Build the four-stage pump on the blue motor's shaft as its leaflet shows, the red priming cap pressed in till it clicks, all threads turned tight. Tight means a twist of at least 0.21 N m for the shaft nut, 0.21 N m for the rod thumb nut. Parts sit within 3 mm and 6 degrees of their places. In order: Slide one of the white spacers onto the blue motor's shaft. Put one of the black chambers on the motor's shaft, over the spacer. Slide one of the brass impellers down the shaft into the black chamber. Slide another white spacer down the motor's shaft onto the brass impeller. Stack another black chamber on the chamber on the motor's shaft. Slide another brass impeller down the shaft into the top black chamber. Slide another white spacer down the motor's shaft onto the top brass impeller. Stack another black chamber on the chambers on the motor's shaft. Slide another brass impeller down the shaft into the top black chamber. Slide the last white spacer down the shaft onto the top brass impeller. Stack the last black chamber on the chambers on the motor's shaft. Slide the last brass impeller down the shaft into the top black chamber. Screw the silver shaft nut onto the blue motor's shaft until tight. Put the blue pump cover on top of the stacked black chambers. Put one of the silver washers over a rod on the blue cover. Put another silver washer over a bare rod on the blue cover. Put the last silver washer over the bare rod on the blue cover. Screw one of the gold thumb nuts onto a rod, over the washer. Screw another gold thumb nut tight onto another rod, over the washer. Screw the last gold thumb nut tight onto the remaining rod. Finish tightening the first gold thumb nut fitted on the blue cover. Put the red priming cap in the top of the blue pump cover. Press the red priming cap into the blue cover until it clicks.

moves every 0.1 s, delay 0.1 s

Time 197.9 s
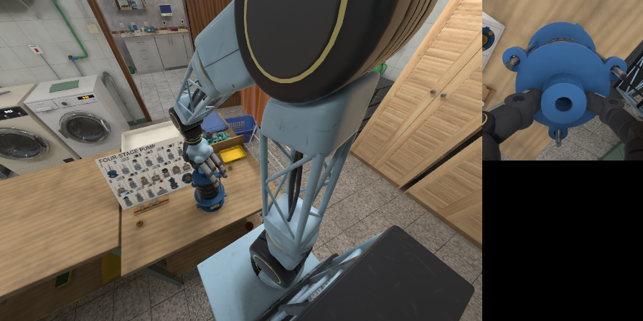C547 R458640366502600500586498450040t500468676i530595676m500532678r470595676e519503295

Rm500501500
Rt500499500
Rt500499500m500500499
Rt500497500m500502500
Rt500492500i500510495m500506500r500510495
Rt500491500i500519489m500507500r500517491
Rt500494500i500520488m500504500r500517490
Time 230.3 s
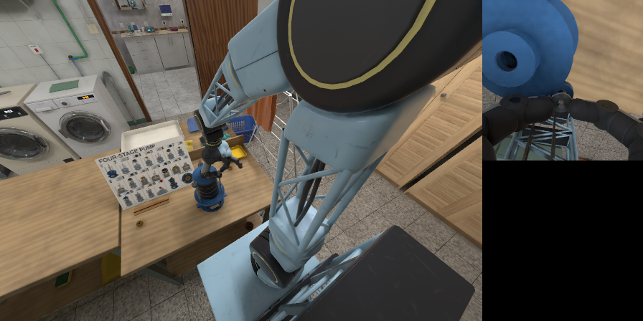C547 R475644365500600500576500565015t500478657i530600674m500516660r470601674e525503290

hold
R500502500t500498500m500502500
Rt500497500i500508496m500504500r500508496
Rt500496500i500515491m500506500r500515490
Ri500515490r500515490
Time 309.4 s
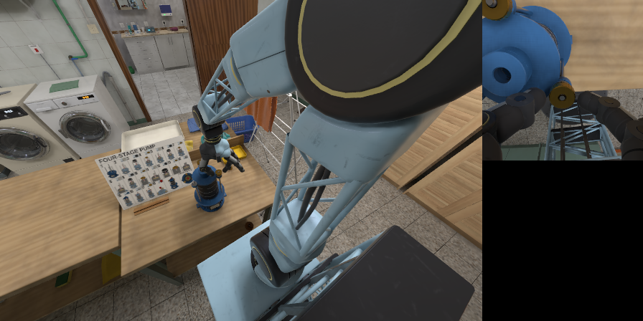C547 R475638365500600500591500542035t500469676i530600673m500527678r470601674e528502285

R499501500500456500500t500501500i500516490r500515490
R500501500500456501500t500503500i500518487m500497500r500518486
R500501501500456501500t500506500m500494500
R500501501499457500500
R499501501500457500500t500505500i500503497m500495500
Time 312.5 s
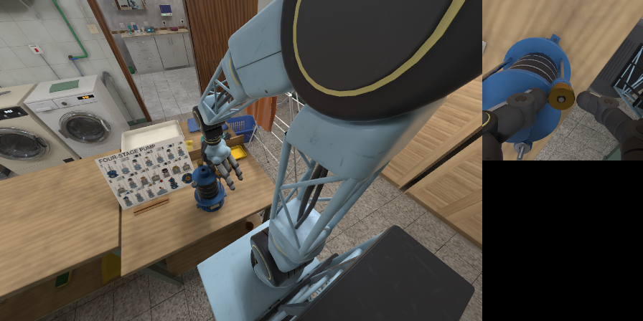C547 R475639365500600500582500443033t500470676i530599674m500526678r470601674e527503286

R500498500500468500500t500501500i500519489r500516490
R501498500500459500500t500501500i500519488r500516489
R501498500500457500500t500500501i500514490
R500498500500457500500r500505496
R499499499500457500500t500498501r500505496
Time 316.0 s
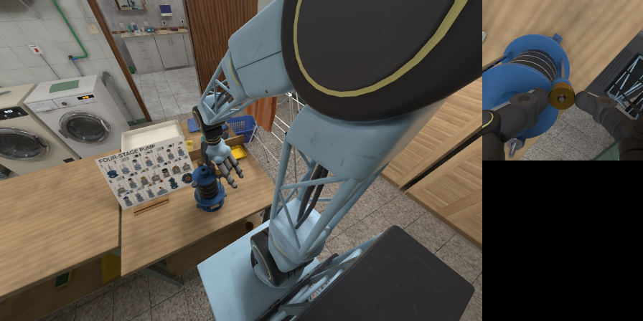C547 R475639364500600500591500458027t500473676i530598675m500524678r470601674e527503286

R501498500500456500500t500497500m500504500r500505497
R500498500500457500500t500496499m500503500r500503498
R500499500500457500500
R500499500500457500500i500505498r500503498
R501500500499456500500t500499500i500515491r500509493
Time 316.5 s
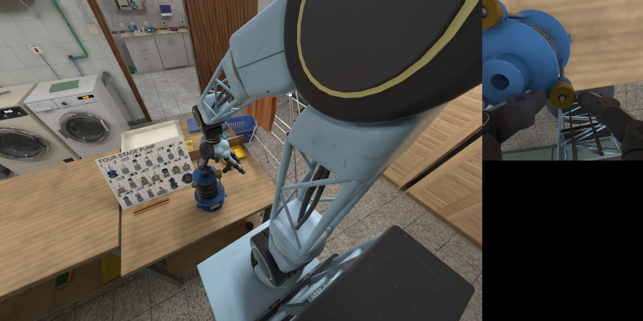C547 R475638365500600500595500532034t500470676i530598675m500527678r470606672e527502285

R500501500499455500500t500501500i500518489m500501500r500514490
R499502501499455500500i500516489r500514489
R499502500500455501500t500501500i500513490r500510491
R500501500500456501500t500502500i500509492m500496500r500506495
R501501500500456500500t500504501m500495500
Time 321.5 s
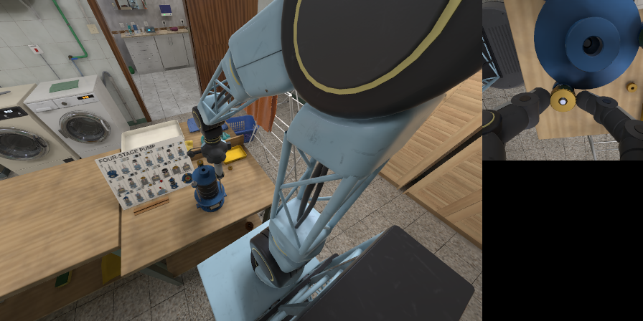C547 R475639365500600500470500595027t500474676i530621661m500525678r470622660e527503287

R501500500500543500500i500493506m500484495r500493506
R500500500500545500500t500508497i500493506r500493505
R500500499500544500500i500495504r500493505
R500500499500544500500i500495503r500493505
R501500499500544500500r500493505
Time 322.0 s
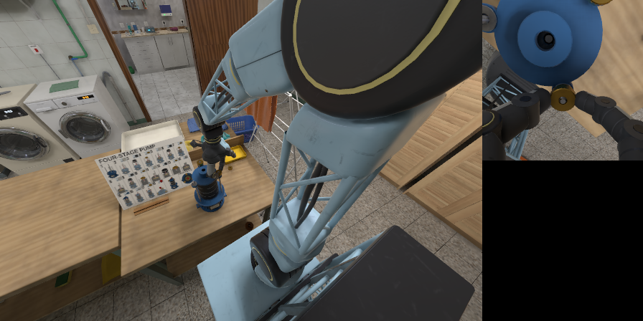C547 R475639365500600500541500591024t500475675i530611668m500523678r470611668e527503287

R501500499500544500500
R501500499500543499500i500495503m500485495r500498501
R501500499500543499500i500493504r500501499
R500500499500543500500
R500500499500544500500
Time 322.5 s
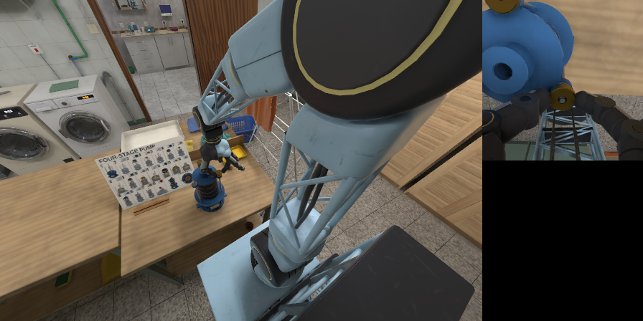C547 R475639365500600500593500538024t500475675i530604672m500522678r470604673e527503286

R501500499500544500500t500509497i500496502
R500500499500544499500t500507498i500497501m500489497r500504497
R500500499500543500500t500503499i500499500m500496499r500502499
R500500500500543499500t500501500i500502499m500501500r500501500
Rt500499500i500503499m500501500
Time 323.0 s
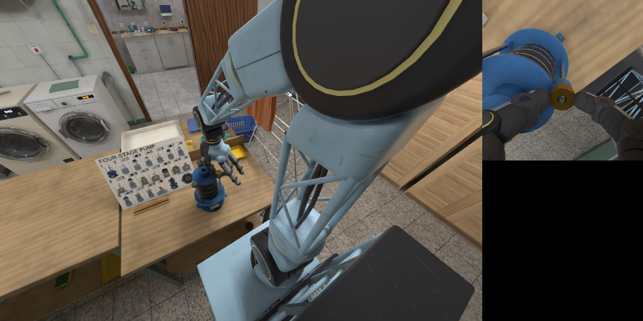C547 R475639365500600500590500457025t500474676i530600674m500522678r470603673e527503286

R500499500500493500500m500501500
R500499500500467500500t500499500m500501500r500499500
R501498500500457500500t500498500i500503498m500504500r500502499
R501498500500456500500t500497500r500501500
R500499499500455501500
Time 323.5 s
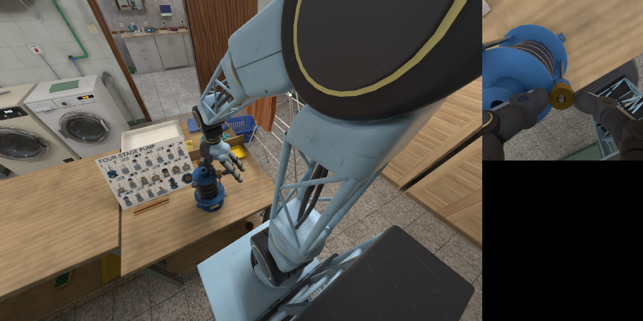C547 R475639365500600500600500490029t500473676i530603673m500525678r470604673e527503286

R499499499500455500500t500496500r500501499
R500499500500456500500t500499500i500506497r500507495
R500500501499457500500i500512492r500512492
R500501501499457500500i500513490m500501500r500513491
R500502501500457500500i500511491r500512491
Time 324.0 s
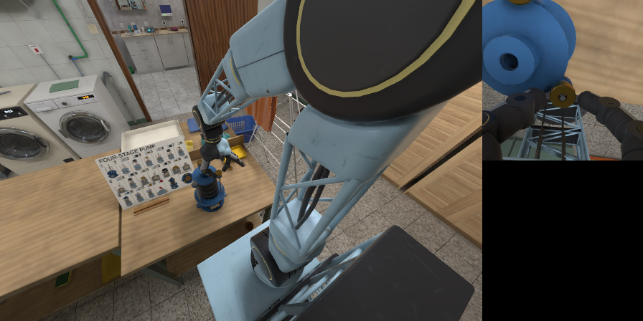C547 R475639365500600500573500568035t500469676i530613666m500527678r470614666e527503286

R500502500500456501500i500511491r500508493
R500502499500456501500t500504500i500510491m500496500r500507494
R500501501500457500500t500505500m500495500
R500500501500457500500t500505500m500495500
R500500501499457500500t500505500m500495500
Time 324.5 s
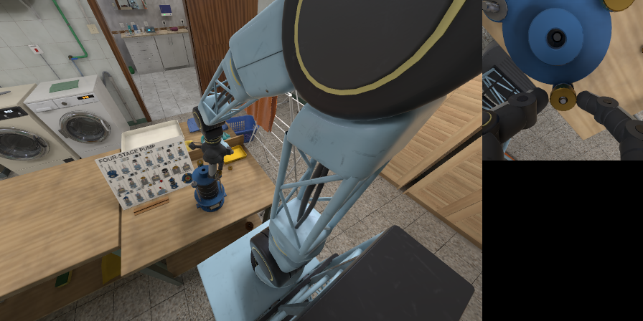C547 R475639365500600500506500600028t500473676i530620661m500524678r470624658e527503286

R499500500499457500500t500502499m500497499
R499500500500480500500t500505498i500503497m500492497r500498501
R500500500500513500500t500508497i500499501m500486495r500494505
R501500500500537500500t500509497i500495504m500485495r500492506
R501500500500544500500t500509497i500494505m500485495r500492506
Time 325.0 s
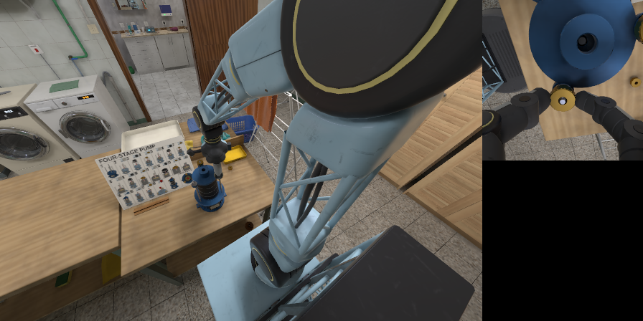C547 R475639365500600500486500599025t500475675i530617663m500523678r470621660e527503287

R501500499501545500500i500493505r500492506
R501500499501544500500i500495503r500492505
R501500499500544499500i500497502r500492505
R501500499500544500500i500495503r500492505
R501500499500544500500i500494504r500492505
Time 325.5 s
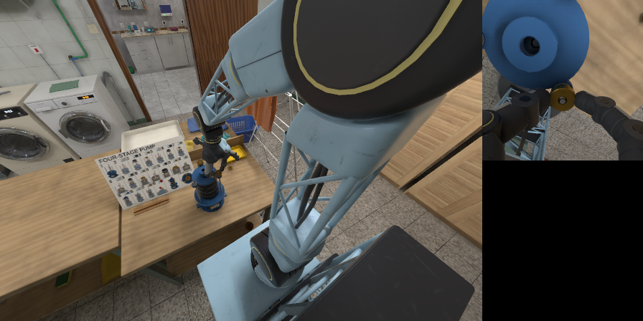C547 R475639365500600500559500581024t500475675i530609669m500522678r470608669e527503286

R501499499500543500500i500495503r500492505
R500500499500543500500i500497502r500491504
R500500499500544500500
R501500499500544500500r500494502
R500500499500544499500
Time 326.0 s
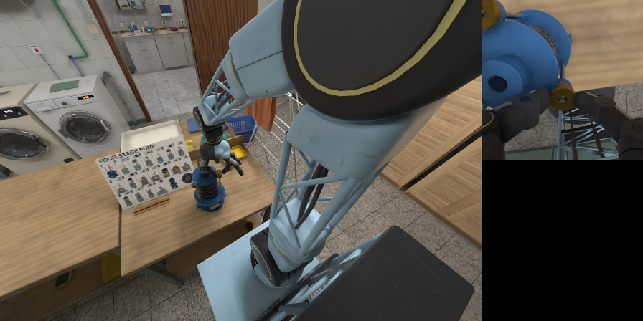C547 R475639365500600500599500517024t500475675i530604673m500522678r470596675e527503286

R500500499500543499500t500506498m500492497r500500501
R500500500500543500500t500501500m500499500r500501500
R500500500500542500500t500499500m500501500r500502499
R500500500500529500500m500501500
R500500500m500501500
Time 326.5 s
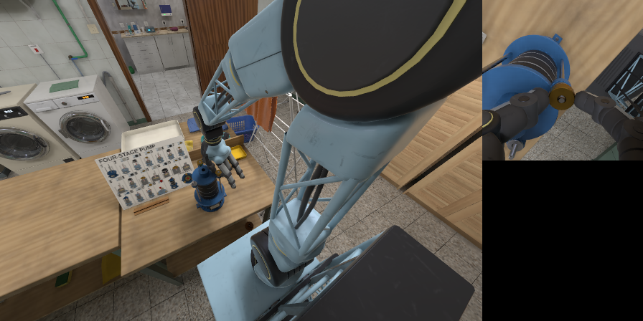C547 R475639365500600500584500446027t500473676i530603673m500523678r470596675e527503286

Rt500500499m500501500
Rt500497500m500503500
Rm500503500
Rt500497500
R500500500500492500500t500499500i500508495m500502500r500510495
R500499500500476500500i500511493r500515492
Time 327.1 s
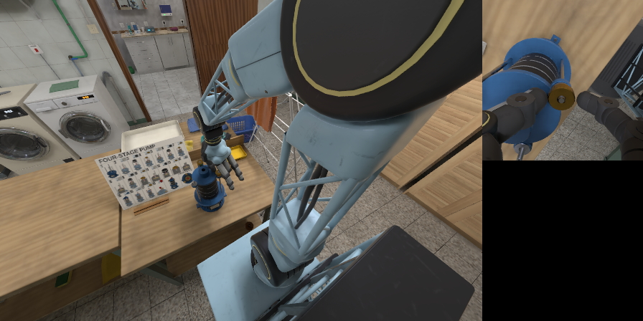C547 R475639365500600500582500443033t500470676i530603673m500527678r470597675e527503286

R500498500500462500500i500510493r500521487
R501498500500457500500i500513490m500501500r500518488
R500499500500456500500i500511491r500511492
R499499499500455500500t500498501r500505496
R499499500500455500500t500497501
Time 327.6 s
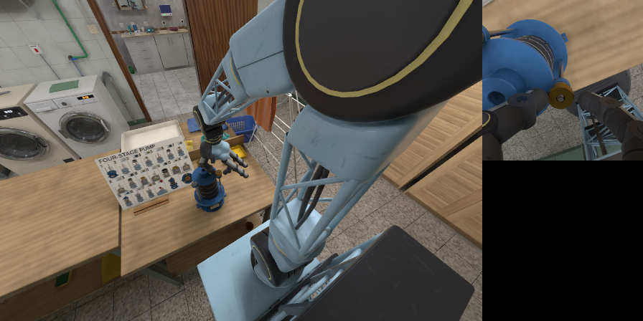C547 R475639365500600500600500505033t500472675i530619662m500528678r470621660e527503286

R500499500500455500500i500504496r500501499
R501501501499456500500t500499500i500504496r500502498
R500501500499456500500i500505496
R500502500500456500500i500503497r500502498
R500502500500456500500i500505496
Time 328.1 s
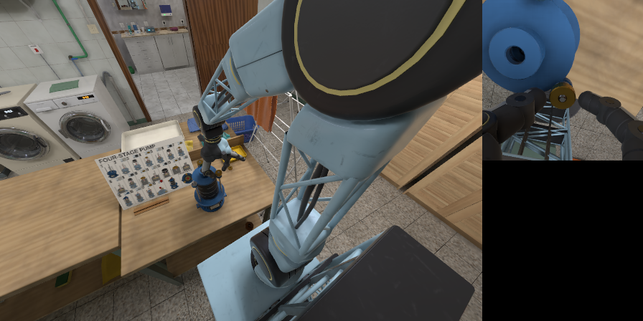C547 R475639365500600500567500574035t500469676i530622660m500528678r470623658e527503286

R500502500500456500500t500503500i500502498m500497500r500501499
R499501501500456501500t500505500m500495500
R500500501500455501500t500505500
R500500500499455500500t500505500m500495500
R500500500499456500500t500501500m500499500
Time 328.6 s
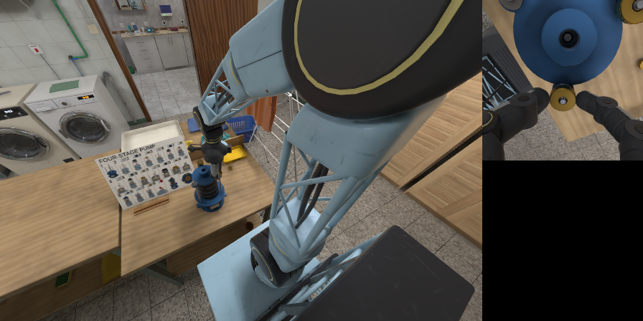C547 R475639365500600500487500599027t500474676i530624657m500524678r470624657e527503287

R499500500500478500500t500503499i500498502m500494498r500498502
R500500500500511500500t500507498i500493506m500488496r500494505
R501500500500536500500t500509496m500485494r500493506
R501500500500544500500t500509497i500492506r500492506
R501499499501545500500t500510497i500492506m500485495r500492506
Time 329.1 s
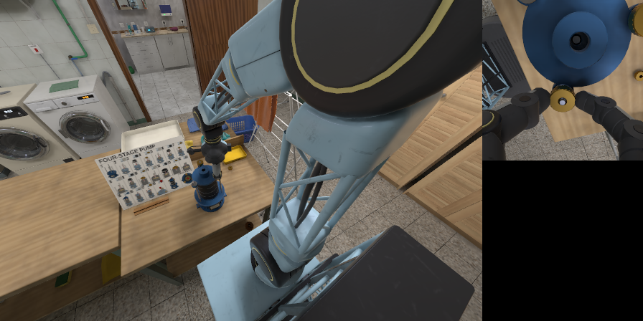C547 R475640365500600500504500600025t500475675i530618663m500523678r470618662e527503287

R501499499500545499500i500492506r500492506
R501499499500545499500i500492505r500492505
R501500500500545500500i500492505r500492505
R501500499501544500500t500509497i500492505r500492505
R501499499500544500500i500492505r500492505
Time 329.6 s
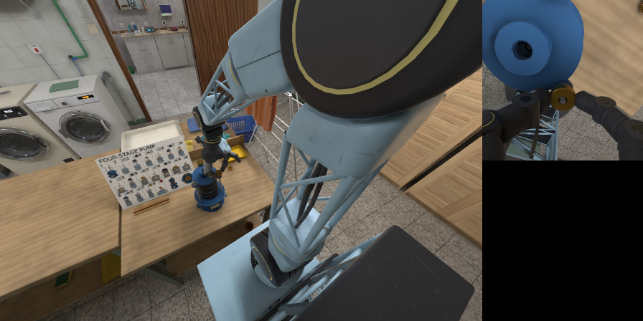C547 R475640365500600500568500573024t500475676i530607670m500523678r470607669e527503287

R501499499500544500500i500492504r500492505
R500500500500544500500i500495502r500492504
R500500499500544500500
R501500499500545499500i500496502
R501500499500545499500t500506498i500498501m500491497
